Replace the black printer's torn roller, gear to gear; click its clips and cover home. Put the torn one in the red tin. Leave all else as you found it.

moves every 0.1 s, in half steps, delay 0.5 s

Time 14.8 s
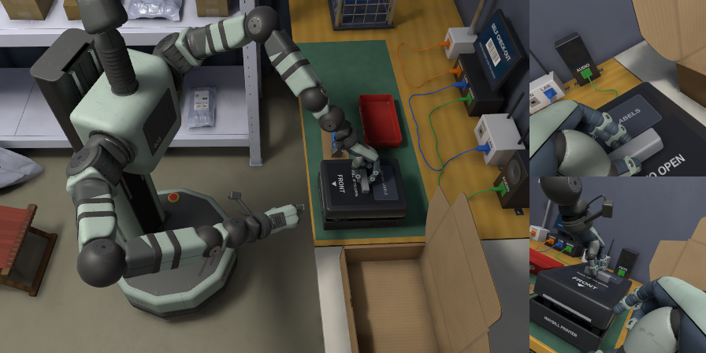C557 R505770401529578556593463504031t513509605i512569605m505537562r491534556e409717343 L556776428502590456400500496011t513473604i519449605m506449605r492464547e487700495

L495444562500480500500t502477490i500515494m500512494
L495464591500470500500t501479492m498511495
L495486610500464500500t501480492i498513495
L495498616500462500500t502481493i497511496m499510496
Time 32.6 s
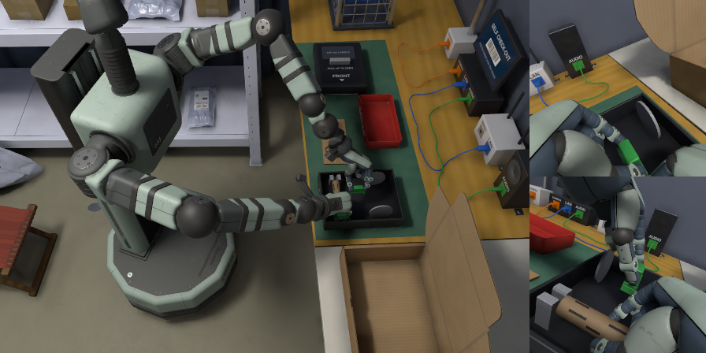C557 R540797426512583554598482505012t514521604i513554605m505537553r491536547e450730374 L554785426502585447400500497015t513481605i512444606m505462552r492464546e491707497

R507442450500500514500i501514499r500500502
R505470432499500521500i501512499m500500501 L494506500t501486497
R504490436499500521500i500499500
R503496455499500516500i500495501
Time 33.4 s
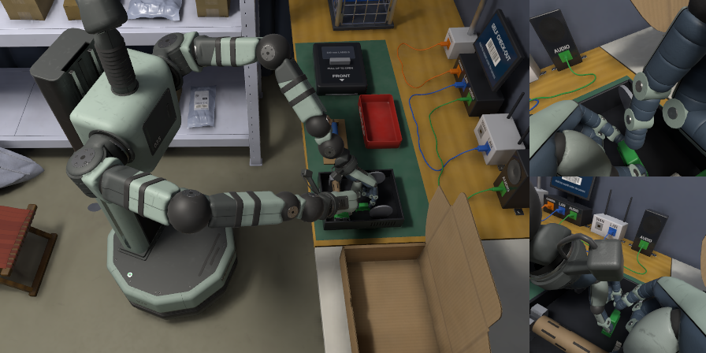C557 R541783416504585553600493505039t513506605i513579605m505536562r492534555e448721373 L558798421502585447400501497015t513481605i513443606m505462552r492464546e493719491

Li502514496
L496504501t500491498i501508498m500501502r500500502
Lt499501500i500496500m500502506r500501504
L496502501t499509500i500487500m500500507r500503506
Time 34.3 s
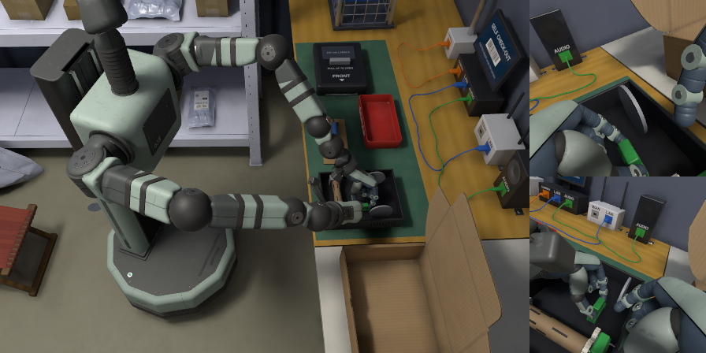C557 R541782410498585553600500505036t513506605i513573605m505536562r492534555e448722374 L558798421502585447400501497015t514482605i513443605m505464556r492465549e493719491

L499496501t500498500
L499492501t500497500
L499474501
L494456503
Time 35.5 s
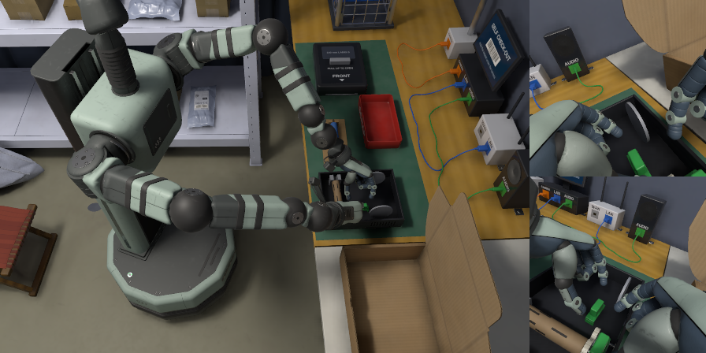C557 R541782410498585553600500505036t513506605i513573605m505536562r492534555e448721374 L550786424509584447400507496031t513491604i513430605m505464562r492467555e490706496

L499498501
hold
hold
hold
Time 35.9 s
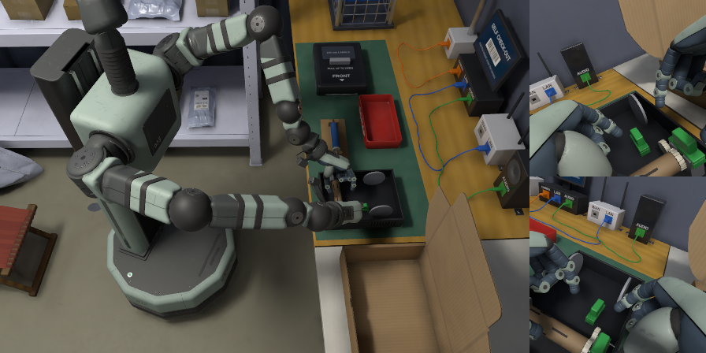C557 R541782410497585553600500505036t513506605i513573605m505536562r492534555e448722374 L540786427516584448401517496031t513491604i513430605m505464562r492467555e488702497

hold
L497498500
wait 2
R497506500t500502500i500495500 L497508503t500496500i500503500
R499516501t500503500i500494500 L497518503t500495500i500505500
R499524501t500504500i500494500 L499528501500500497500t500495500
R497524503500498500500t500504500i500495500 L500530500t500496500i500505500
R496522501t500504500i500495500 L497530500t500496500i500505500
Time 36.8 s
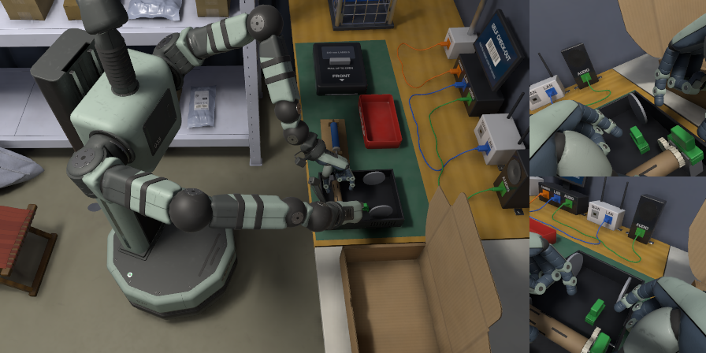C557 R541782410498585553600500505036t513506605i513573605m505536562r492534555e448722374 L540786427516584448401516496031t513491604i513430605m505464562r492467555e488702497

R496520501t500504500i500496500 L497526500t500496500i500505500
R499516501t500504500i500496500 L497520500500502500500t500496500i500505500
R497514503t500504500i500496500 L499516501t500496500i500506500
Rt500504500 L499508501t500496500i500506500
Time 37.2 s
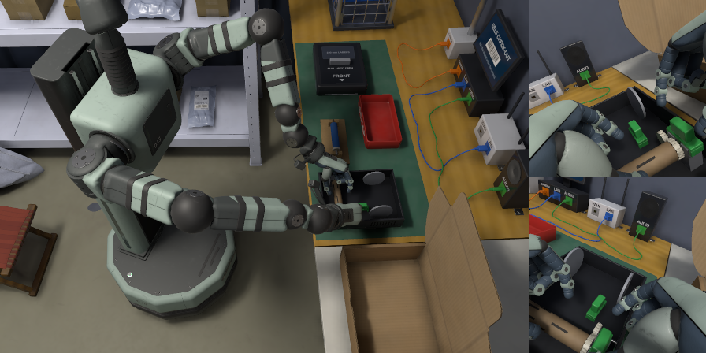C557 R541786410498585553600500505030t513509605i513567605m505536562r492534555e449723374 L540790428517584448402517496024t513487604i513434606m505464562r492467555e489704497

Rt500504500i500497500 Lt500496500i500506500
Rt500504500i500497500 Lt500496500i500506500
R497498500t499505500i499497500 Lt499496500i500506500
Rt499505500i499497500 Lt500494499i501507498
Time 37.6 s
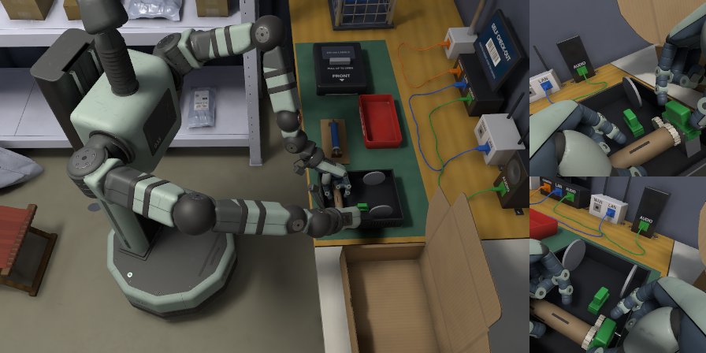C557 R541790410497585553600500506023t513514605i513562605m505536562r492534555e450726374 L540795427517584448402517497017t513482604i513441606m505464562r492467555e490708495

Rt499500500i500497500 Lt502481494i504520492m500500498r500499498
Rt500502500i501500500 Lt503469486i506531483m500500497r500500497
Rt501515496i502487496m500500499r500500499 Lt504466483i506533480
Rt503528490i504475490m500500497r500500497 Lt504466483i505534480m500500497r500500498
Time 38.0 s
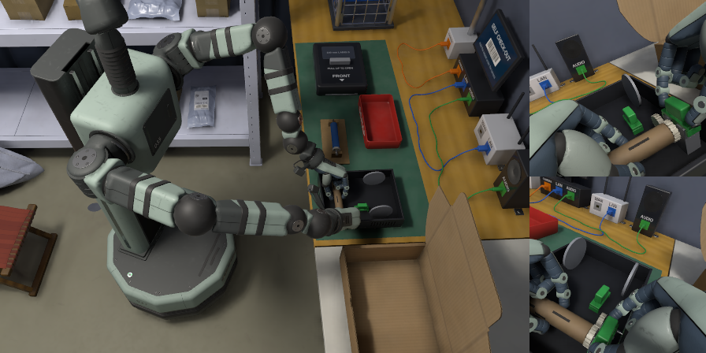C557 R541791410497585553600500506016t513518605i513558605m505536562r492534555e450727374 L540796428517584448402518497010t513478605i513446606m505464562r492467555e491708495

Rt504537483i505467483 Lm500500497r500500498
Rm500500497 L497500500r500500498
Rm500500497r500500498 L497504500m500500497r500500498
R499496501i505467483r500500498 L497510500
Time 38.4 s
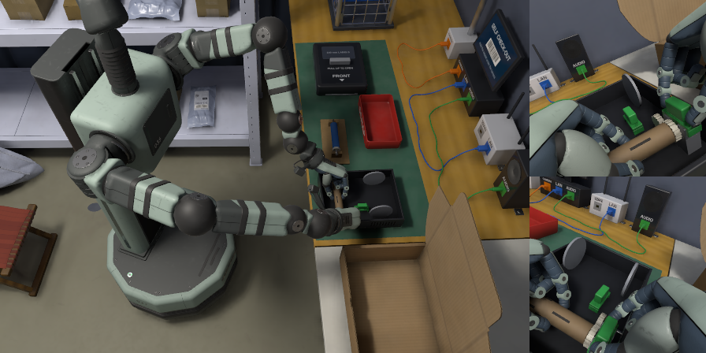C557 R541791410497585553600500506015t513519605i513557605m505536562r492534555e450727374 L540796428517584448402517497007t513476604i515448606m505464560r492466553e491708495

R499492501m500500497r500500498 L497514503m500500497r500500498
R499488501 L497516503
R499484501m500500498r500501498 L497516503
R500480500 Lt504467484m500499499r500499499
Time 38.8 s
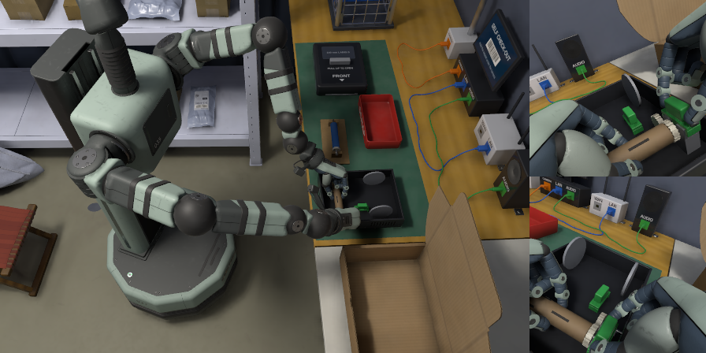C557 R541791410497585553600500505014t513520605i514557605m505537558r492534552e450727374 L540796427517583447402518497007t513476604i513448605m505464557r492466551e491709495

R500478500t504535484m500501498r500501498 L496516501
R499494499
R500496500
R500494500r500501499 Lr500499499
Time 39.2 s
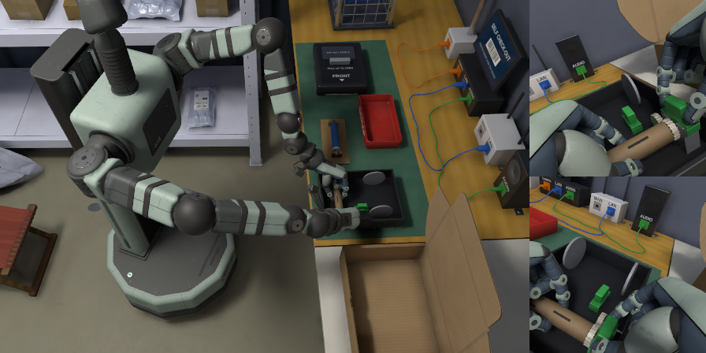C557 R541791410497585553600500505014t512521605i513558606m505537555r492534550e450727374 L540797427517583447402518497007t513475604i513448605m506464554r492466549e491709495

R499492501
R497494500
hold
hold
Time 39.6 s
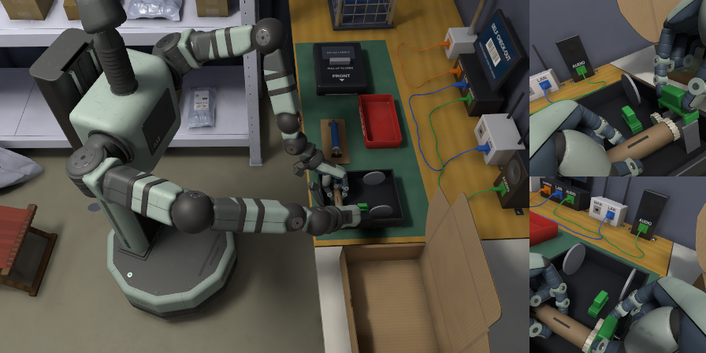C557 R541788410497585553600500506014t512521605i514558606m505537553r491535548e450725374 L540797427517583447402518497007t514475604i513448605m506463553r492465548e491710494

hold
hold
hold
R501500501
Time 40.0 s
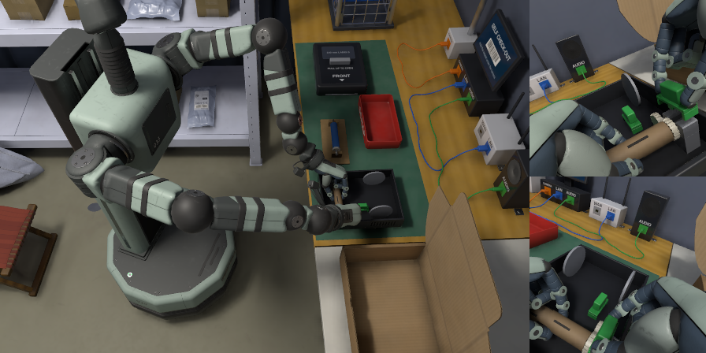C557 R541786410497585553600500506014t512521605i514558606m505538553r491536547e449724374 L540797427517583447402518497007t514475604i513448605m506463553r492464547e491710495

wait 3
R491480492t504532486i504469485 L496508501t502470487i506532483r500499500
R483462480t503528489i503473488 L496502501t501475490i505528487
R463464455500502500500t503524492i503476491 L496498501t501478492i505524489
R446482435t503521493i501479492 L497492500t500480493i503522490
R446490435500502500500t503519494i497481493 L497472500t501482494i504521491
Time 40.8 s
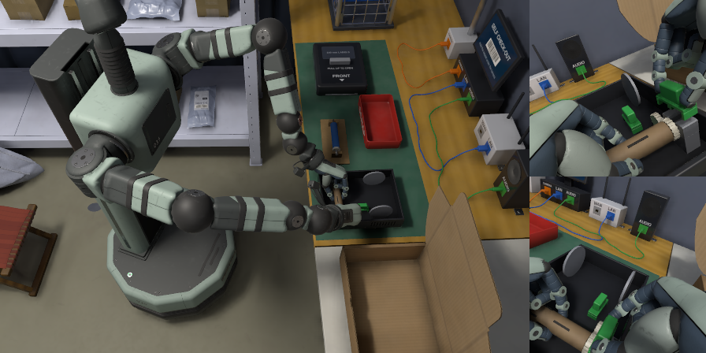C557 R541786410497585553600500506014t512521605i514558606m505538553r491536547e450724374 L540797427517583447402518497007t514475604i513448605m506463553r492464547e491710494

R459494454500502500500t503517495i496482494 L500448503t501483494i503519492e492472517
R477496478t503516495i499483494e484504479 L507422518t501483495i502518493e486458537
R491498494 L517414539t501484496i503517494
R497500503t502516496i502484495 L534434565500500503500i503516494
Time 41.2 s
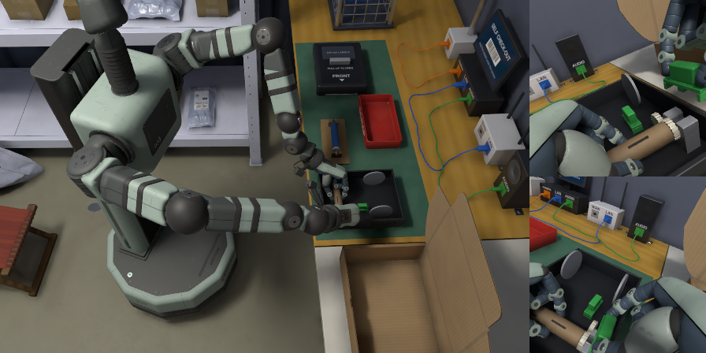C557 R538781406497585553600500505013t511522604i518557606m505538553r491536547e446720370 L540797428517583447402518497008t513476604i513448606m506463553r492463547e491709495

L546466587
Rt502515496i502485495 L553486597499502504500t502484495
L554494601499502504500
L553498600
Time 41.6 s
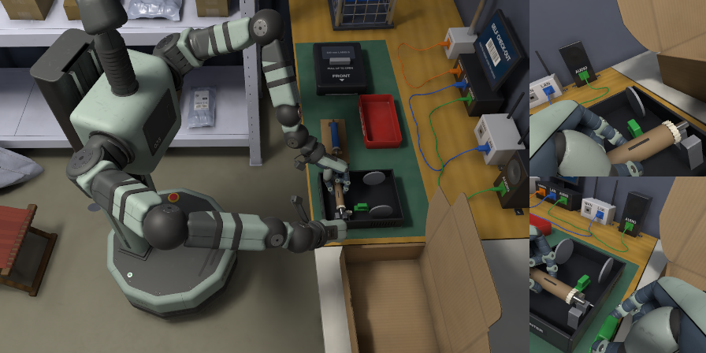C557 R530780395498585553600500504014t512521604i513558606m505538553r491536547e437717361 L540788428517584448402517497009t512477604i513449605m506463553r492463547e489703499

Rt501515496i502485496 L552498601500500503500i502515495
L552496599501500504500t503485496
L552496599500502506500
L552498599
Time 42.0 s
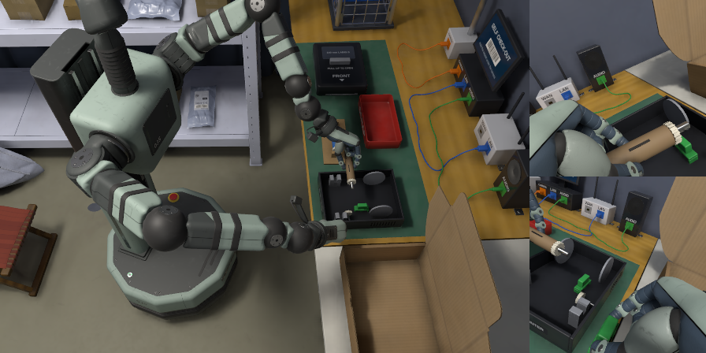C557 R530780395498585553600500504015t513520605i513558605m505538553r491536547e437717361 L551778447514584447401515497009t512477605i513449605m506463553r492463547e487699519

L553500600500500503500
L552498599500500503500
L552500599500500503500
L547510592500500503500
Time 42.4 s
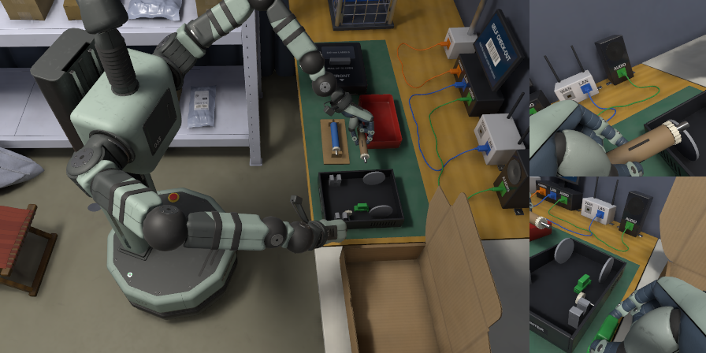C557 R530780396498585553600500504015t513520605i513558605m505538553r491536547e437717361 L560778465512584448401512498009t512477604i513448606m506463553r492463547e486701529

L540522579500500503500
L526534551
L510540521
L499528501500500500500
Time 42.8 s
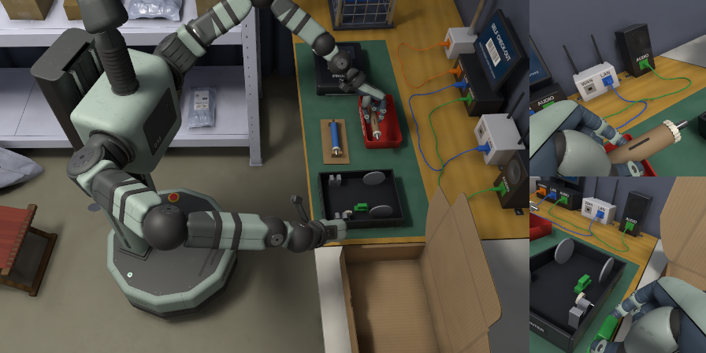C557 R530780396498585553600500504015t513520605i513558606m505538553r491536547e437717361 L572779486509585447400510499009t513477604i513449606m506463553r492463547e485706537

hold
hold
hold
hold
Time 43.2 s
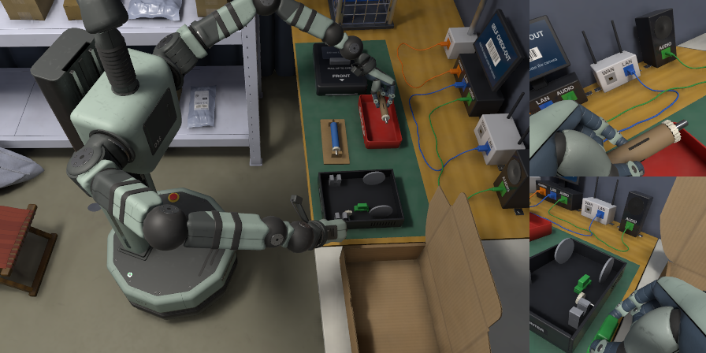C557 R530780396498585553600500504015t513520605i513558606m505538553r491536547e437717361 L580783502507585447400507499009t513477604i513449606m506463553r492463547e488715540

hold
L497496497
R496498499
hold
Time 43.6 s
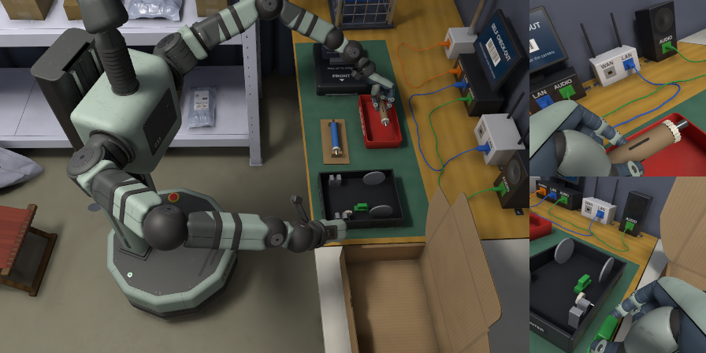C557 R530780396498585553600500504015t513520605i513558606m505538553r491536547e437717361 L581787503507585447400507499009t513477604i513449606m506463553r492463547e489718540

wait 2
L494522500500502500500
L493546499
L493562501
R499498499 L497556500
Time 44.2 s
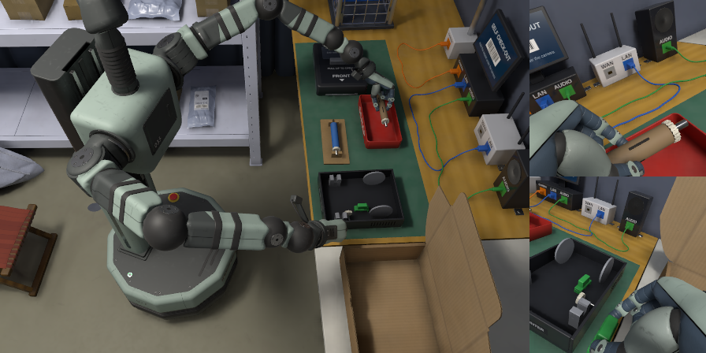C557 R530780396498585553600500504015t513520605i513558606m505538553r491536547e437717361 L581787503507585447400507499009t513477604i513449606m506463553r492463547e489717540

L496544499
L496528499
L496512499
hold
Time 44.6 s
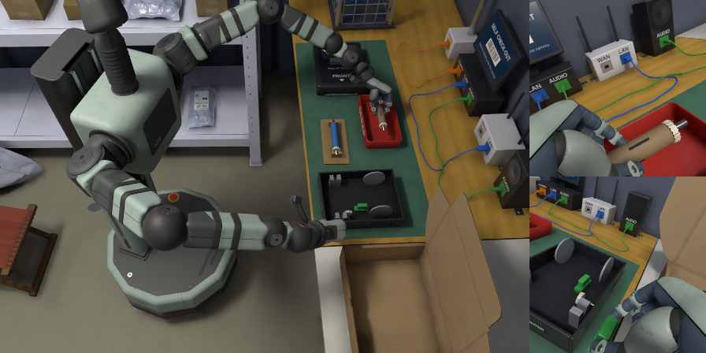C557 R530780396498585553600500504015t513520605i513558606m505538553r491536547e437717361 L580793502506585447400507500009t513477604i513449606m506463553r492463547e490720539

hold
hold
Lt500492498i501508498
Lt499500500i500501500
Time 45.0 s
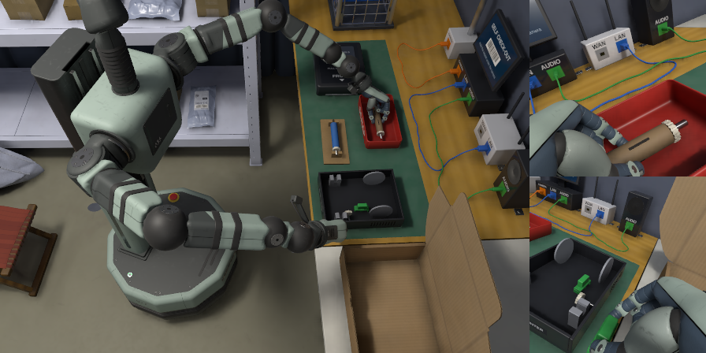C557 R530780396498585553600500504015t513520605i513558606m505538553r491536547e437717361 L580802503506585447400507500009t513477604i513449606m506463553r492463547e492727538

Lt500501500i500499500
hold
Lt501500500
Lt501501500i500499500
L497494500t501505500i500495500
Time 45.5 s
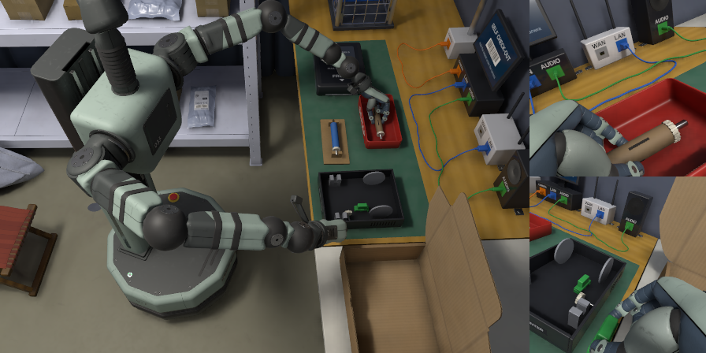C557 R530780395498585553600500504015t513520605i513558606m505538553r491536547e437717361 L580802503506585447400507500009t513477604i513448606m506463553r492463547e492727538

L497488500t500508499i500490499m500501504r500501504
L497474500t500510499i500489499
L496454499t500510500i500489500m500500505r500501504
L493428496t500506500m500500505r500501504
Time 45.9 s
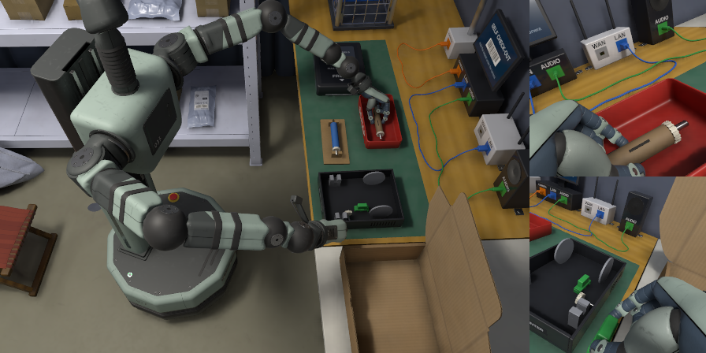C557 R530780395498585553600500504015t513520605i513558606m505538553r491536547e437717361 L580802503506585447400507500012t513479605i513446606m506463553r492463547e492727538

L486412494t500502500i500496500m500500505r500501504
L462422482500500503500t500499500r500501503e472440520
L435444469500500506500
L416468462500502506500
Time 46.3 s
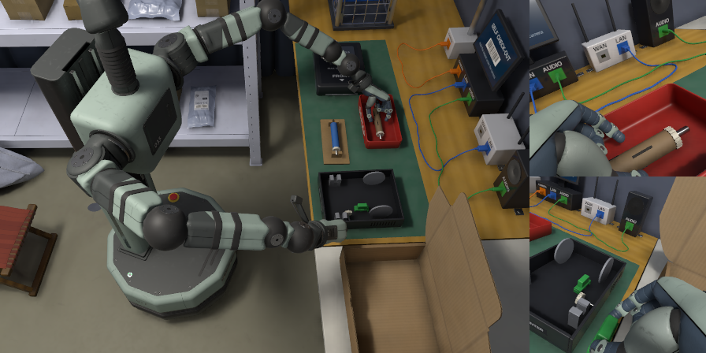C557 R530780396498585553600500504015t513520605i513558606m505538553r491536547e437717361 L580798503506585447400507500028t513490604i513434605m506464557r492465551e491724539

L409486458500502506500
L405496457500502506500
L408500457500502506500
L411508460500502506500
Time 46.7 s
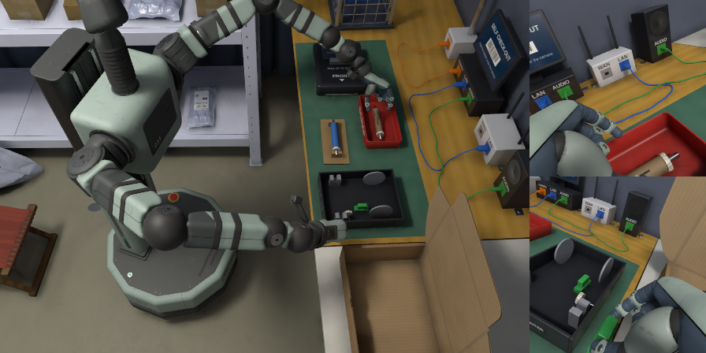C557 R530780395498585553600500504015t513520605i513558606m505538553r491536547e437717361 L575784500505585447400506499031t513491604i513431605m506464562r492466555e487714542

L422518465
L452530478
L480536492
L496526499
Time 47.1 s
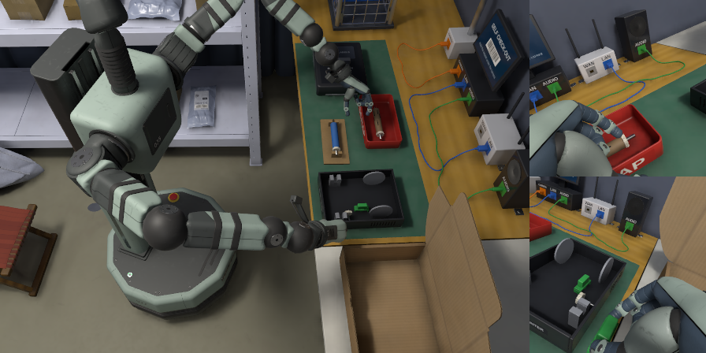C557 R530780395498585553600500504015t513520605i513558606m505538553r491536547e437717361 L556781492502585447400502500031t513491604i513430605m506464562r492466555e479705547

hold
hold
hold
L497508500t500498500i500502500
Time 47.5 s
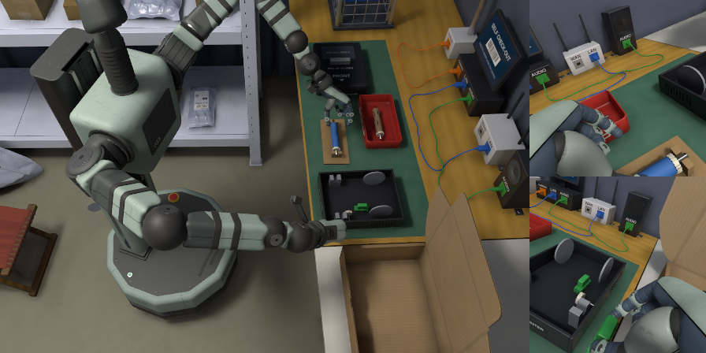C557 R529780395498585553600500504015t513520605i513558606m505538553r491536547e437717361 L544786486500585447400500501031t513491604i513430605m506464562r492466555e476702549

L497520500501500501500t500495500i500505500
L496532501t500495500
L496536501t500495500i500505500
L496536501t500496500i500505500
